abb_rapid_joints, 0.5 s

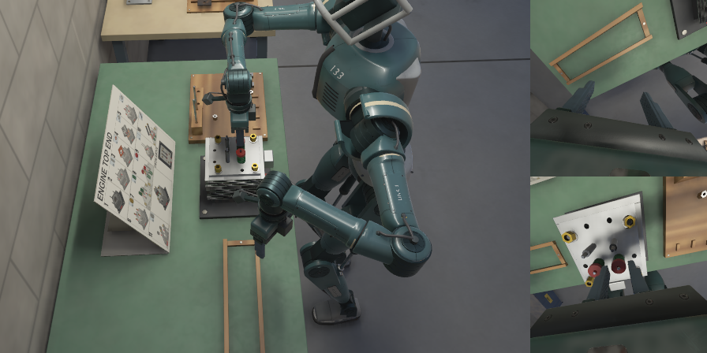R joints 83 11 -84 104 85 -96 92, 368 29 184, 0 0 -100, 0 -100 0, 33. L joints 122 97 -114 128 -88 98 -9, 300 396 212, 0 -1 -100, -66 -75 1, 82. Torso joints 438. Base. Camera 367 1119 1382, -4 -62 -79, -100 6 1
T_ROB_R: MoveAbsJ [83.4,11.2,-83.6,103.7,84.6,-96.5,91.7], vmax, fine, tool0;
T_ROB_R: g_MoveTo 33.0;
T_ROB_L: MoveAbsJ [121.7,96.9,-113.9,128.2,-87.7,97.9,-8.8], vmax, fine, tool0;
T_ROB_L: g_MoveTo 81.9;
Set_torso [437.8];
Set_base [0.0,0.0,0.0];

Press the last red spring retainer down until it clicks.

T_ROB_R: MoveAbsJ [83.6,11.2,-83.4,103.6,85.0,-96.7,91.7], vmax, fine, tool0;
T_ROB_R: g_MoveTo 27.0;
